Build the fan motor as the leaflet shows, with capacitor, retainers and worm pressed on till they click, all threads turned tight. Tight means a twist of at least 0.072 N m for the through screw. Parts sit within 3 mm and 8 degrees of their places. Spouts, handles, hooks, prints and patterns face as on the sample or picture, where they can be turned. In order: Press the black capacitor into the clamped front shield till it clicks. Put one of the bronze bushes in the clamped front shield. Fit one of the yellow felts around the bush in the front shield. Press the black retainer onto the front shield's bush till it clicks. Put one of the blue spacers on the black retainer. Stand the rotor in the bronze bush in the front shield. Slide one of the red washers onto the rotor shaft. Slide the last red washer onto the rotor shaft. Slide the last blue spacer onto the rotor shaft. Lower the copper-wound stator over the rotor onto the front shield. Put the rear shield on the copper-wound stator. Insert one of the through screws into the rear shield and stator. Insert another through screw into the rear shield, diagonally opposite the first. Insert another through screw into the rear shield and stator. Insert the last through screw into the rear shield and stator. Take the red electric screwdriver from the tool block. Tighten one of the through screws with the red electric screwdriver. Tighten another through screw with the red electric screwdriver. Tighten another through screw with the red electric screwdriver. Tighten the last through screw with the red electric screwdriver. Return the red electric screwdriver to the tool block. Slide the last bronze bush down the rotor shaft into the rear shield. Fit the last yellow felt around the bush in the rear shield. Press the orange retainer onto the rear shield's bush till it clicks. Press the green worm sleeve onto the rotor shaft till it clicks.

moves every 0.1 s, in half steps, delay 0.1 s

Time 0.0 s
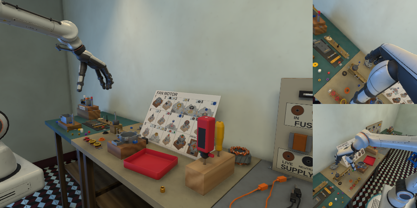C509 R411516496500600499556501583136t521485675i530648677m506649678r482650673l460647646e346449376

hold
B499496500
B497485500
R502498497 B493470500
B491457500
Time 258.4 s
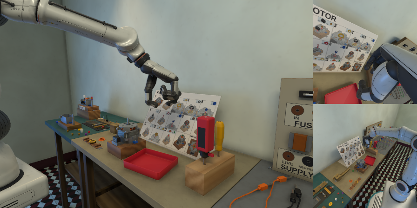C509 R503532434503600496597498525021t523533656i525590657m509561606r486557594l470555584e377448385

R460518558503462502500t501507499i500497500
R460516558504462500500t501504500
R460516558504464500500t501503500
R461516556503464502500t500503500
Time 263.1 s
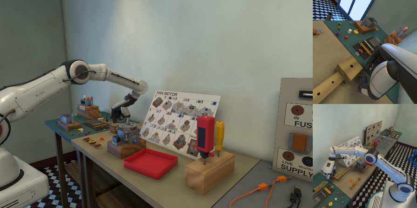C509 R436581536496600501410496544006t525547654i525586657m509562605r486557594l470556585e411494444

R498518496
hold
R499502497
hold
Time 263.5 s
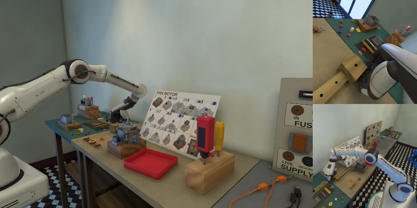C509 R435585535496600501410496544006t525547654i525586657m509562605r486557594l470556585e411494444

hold
Rt500503500i501497500
Rt500505500i501495500
Ri501495500
Rt500504500i500495500
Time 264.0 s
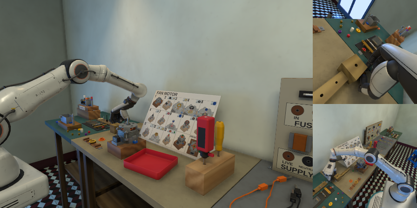C509 R435585535496600501410496544002t525549654i526584657m509562605r486557594l470556585e411494444

Ri500495500
Rt500499500i500499499
Rt500501498i500497497m500500497r500501497l501500498
Rm500499495r500500496l501500496
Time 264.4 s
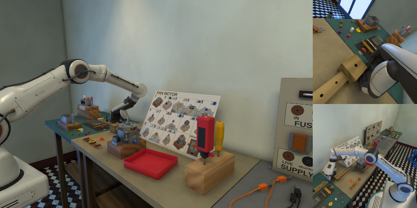C509 R435585535496600501410496544000t525551655i526581658m509562605r486557594l470556585e411494444

Rt500504498i500497499r500500496
Rm500500495r500500496l501501496
Rm500500496r500500496l501501496
Rt500503499m500500496r500501496
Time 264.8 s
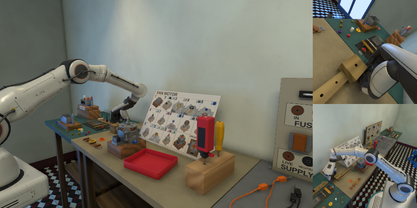C509 R435585535496600501410496544000t524551654i526581657m509561600r486557589l470556581e411494444

Ri501496498m500501497r500501497l500501497
R498496499
R499482497m500501498r499502498
R501464498500502500500
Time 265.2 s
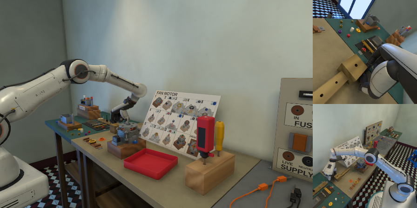C509 R435585535496600501410496544000t524551654i526581657m509562595r486558585l470557577e411494444

R502442497500504500500
R501426494500506500500
R501408491500508500500
R504402486500508500500
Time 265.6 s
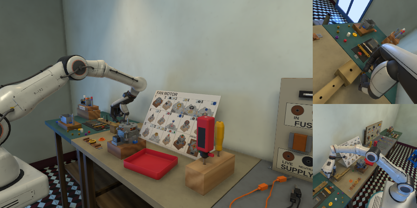C509 R435573535496600502412496547000t524551654i526581657m509562594r486559584l470558576e409489441

R506398478500508500500
R511402471497508501500
R514408462497508501500
R518412448499508502500
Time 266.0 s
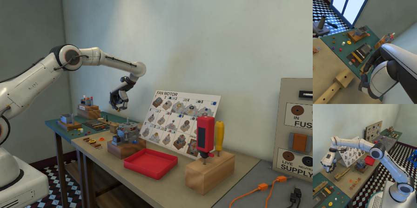C509 R436552530497600502415496552000t524551654i526581657m509562594r486559584l470558576e407480435

R523428432500508500500
R527444421500508500500
R532464409499508502500
R534484406497508501500
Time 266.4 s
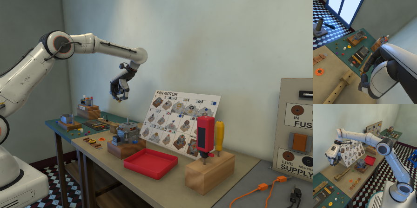C509 R441536517497600503418496558000t524551654i526581657m509562594r486559584l470558576e404469423

R535496402497508501500
R536500400497506501500
R535504402497506501500
R535504402497508501500
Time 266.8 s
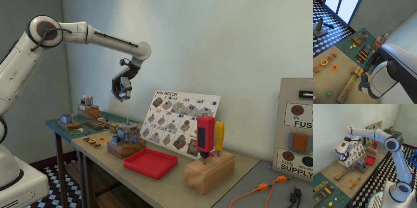C509 R449534496497600503422496562000t524551654i526581657m509562594r486559584l470558576e401461411

R536504400497508501500
R536504400497508501500
R535504402497508501500
R532506405497508501500
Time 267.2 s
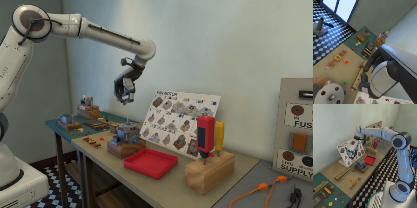C509 R456534475497600504426495567000t524551654i526581657m509562594r486559584l470558576e399457401

R531518416496506500500
R525532433496506500500
R512540461497504501500
R505538484
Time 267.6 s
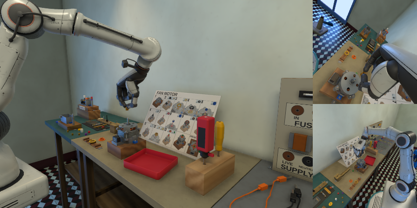C509 R462538457497600503430495572000t524551654i526581657m509562594r486559584l470558576e398455395

R500526496
R499510497498500499500
hold
hold
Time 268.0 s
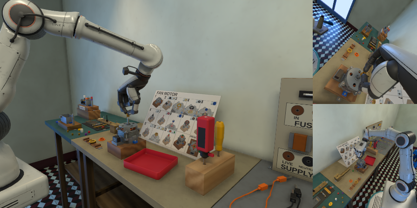C509 R463544455497600503431496572000t524551654i526581657m509562594r486559584l470558576e400456395

hold
hold
R497500501
hold
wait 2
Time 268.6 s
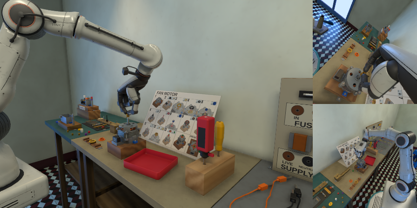C509 R463544455497600502431496572000t524551654i526581657m509562594r486559584l470558576e400456395

R498502499
R498504499
R498506499
R500510500
R500528500
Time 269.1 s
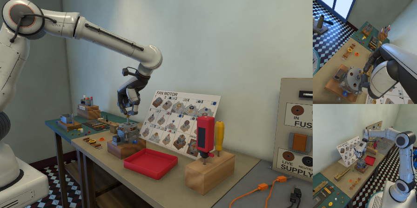C509 R463545455497600502431496572000t524551654i526581657m509562594r486559584l470558576e400456395

R497542501
R497532501
R498512499
R499506497
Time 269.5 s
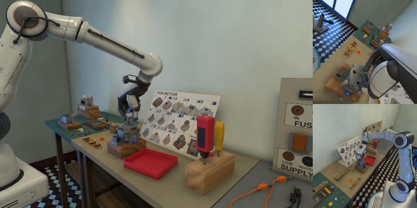C509 R463552455497600502431496572000t524551654i526581657m509562594r486559584l470558576e402457396

R498506499
hold
hold
hold
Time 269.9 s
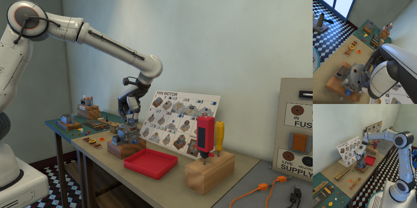C509 R463553455497600502431496572000t524551655i526581657m509562594r486559584l470558576e402457396

Rt500502499i500498499
Rt500499500i500499500
Ri500501500
Rt500498500i500502500
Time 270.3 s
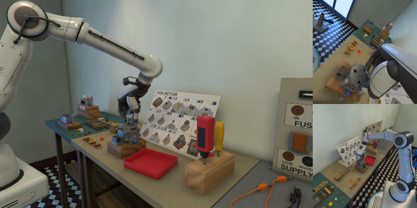C509 R463553455497600502431496572000t524550655i526581657m509562594r486559584l470558576e402457396

Rt500498500i500504500m500500502r500499502l500500501
Rt500499500m500498505r500498504l500499502
Ri499502500m500499508r500499507l500500504
Rm500500508r500499506l500500504
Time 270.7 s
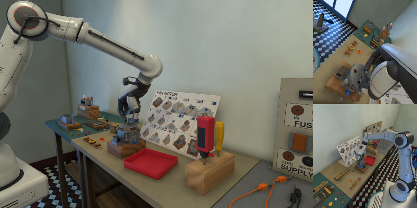C509 R463553455497600503431496572003t524548655i526584657m509562596r486558586l469557577e402457396

Rm500502505r500501504l500500504
Rm500501503r500500503
hold
Rl501499501
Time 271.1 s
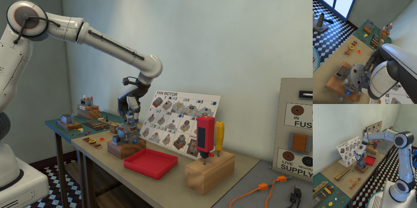C509 R463553455497600502431496572003t524548655i525585657m509562604r486558593l469557582e402457396

Rm499500501l501499501
R498490499t500495500i499505499r500500501l501499501
R498472499t500489500i499511499l501499501
R496456500t500489501
R493448500t499493500l500500501
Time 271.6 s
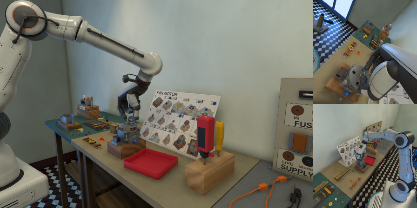C509 R463550455497600503431496572014t524541655i525592656m509562605r486557594l470555584e401456396

R471462508t500498500l500500501
R440492522
R420522531
R417538531
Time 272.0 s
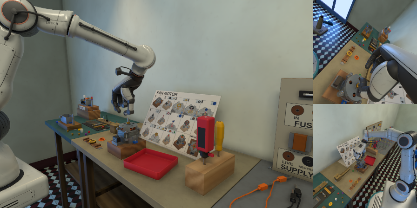C509 R454545459497600502431496572020t524537655i524596656m508562605r486557594l470555585e395454394

R416546530
R417548529
R417548531
R416550533
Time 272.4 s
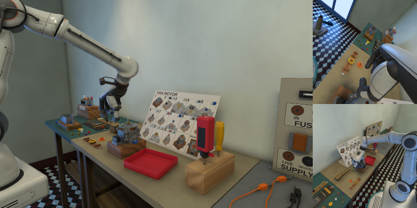C509 R436555466497600501431497572020t524537655i524596656m508562605r486557594l470555585e386451394

R418550530
R422548527
R429554524
R446556519
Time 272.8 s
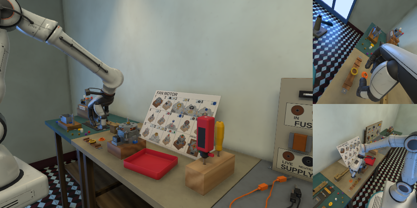C509 R418567473497600501431497572020t524537655i524596656m508562605r486557594l470555585e381450394

R465556511
R482550506
R494534501
R498514499
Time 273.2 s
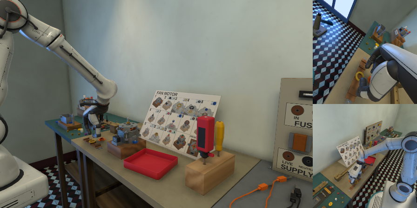C509 R412578475497600501431497572020t524537655i524596656m508562605r486557594l470555585e382451398

hold
R501498498
hold
hold
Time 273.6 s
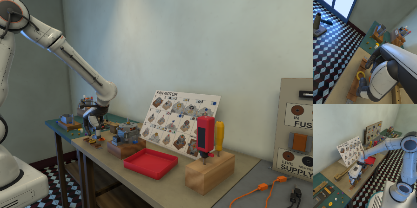C509 R412579475497600502431496572020t524537655i524596656m508562605r486557594l470555585e383451398

R501510498
R501520498
R501522498
R499518497
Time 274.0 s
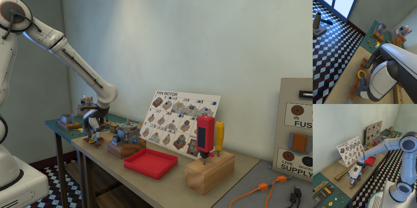C509 R412582476497600502431496572020t524537655i524596656m508562605r486557594l470555585e385452400

R498510499
hold
hold
hold
R501500498t500507500i500496500
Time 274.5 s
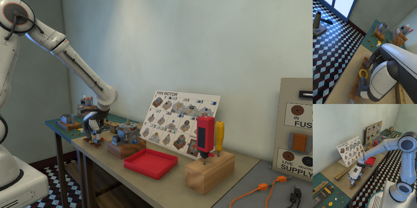C509 R412584476497600502431496572020t524537655i524596656m508562605r486557594l470555585e386452401

hold
Rt500505500i500495501
Ri500495500
Ri501495500
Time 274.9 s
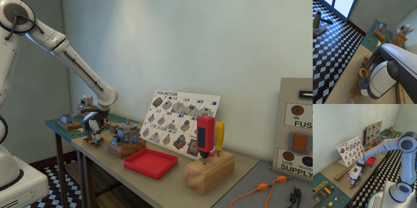C509 R412584476497600502431496572012t524544655i524592657m508562605r486557594l470555585e386452401

Rt500497499i500498499
Rt500500498i500498498m500500497r500500497l501501497
Rm501500495r500500496l501501496
Rt501503499i501496499r500500496
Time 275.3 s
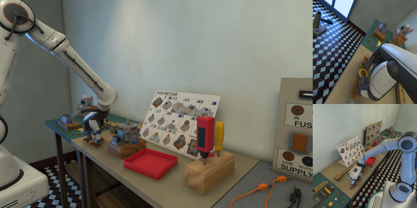C509 R412584476497600502431496572013t524542654i525590656m509562603r486557593l470556583e386452401

Rm500500495r500500496l500500496
Rm500500496r500500496
Rm500500496r500500496l500501497
Ri500497499m500501497r500501497l500501497
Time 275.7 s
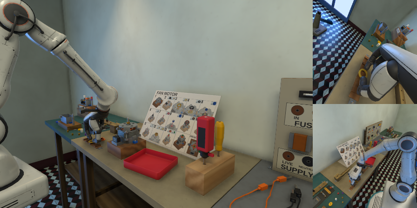C509 R412584476497600502431496572013t524541654i525589657m509562597r486557587l470556579e386452401

R498490499r500501497
R499478497
R507460497m500500499r499502498
R517442492
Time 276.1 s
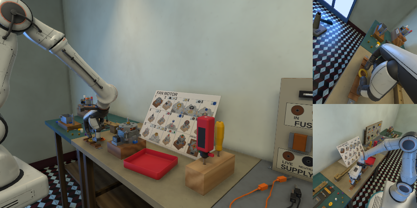C509 R412581475497600503431496572013t525541654i525589657m509563595r486558584l469557576e385452400

R533432485
R553430479
R570434475
R575442469
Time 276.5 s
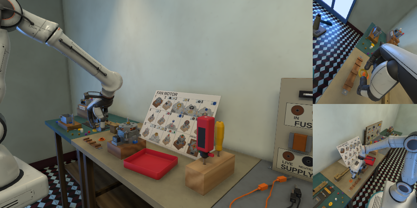C509 R421566472497600503431496572013t525541654i525589657m509562594r485560583l469557576e381450394

R582446466
R581450467
R584448467
R581448467
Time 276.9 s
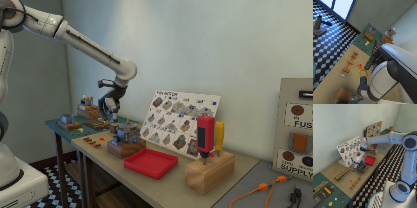C509 R439554465497600504431495572013t525541654i525589657m509562594r485560583l469557576e386451393

R581450467
R581452467
R573472469
R560504476
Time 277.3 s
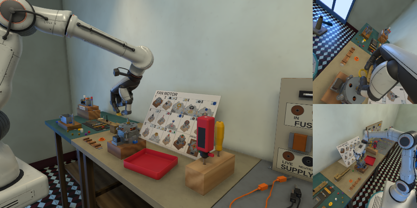C509 R456543458497600503431495572013t525541654i525589657m509562594r485560583l469557576e393453394

R538530484
R516538493
R501532498
R498516499
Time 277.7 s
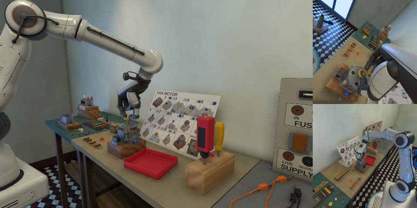C509 R463550455496600503431495572013t525541654i525589657m509562594r485560583l469557576e401456395

R498504499
hold
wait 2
R500502500
R501506503
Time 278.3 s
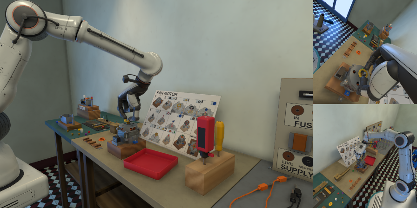C509 R463551455497600503431496572013t525541654i525589657m509562594r485560583l469557576e401456396

R501512503
R500514500
R498512499
R498506499
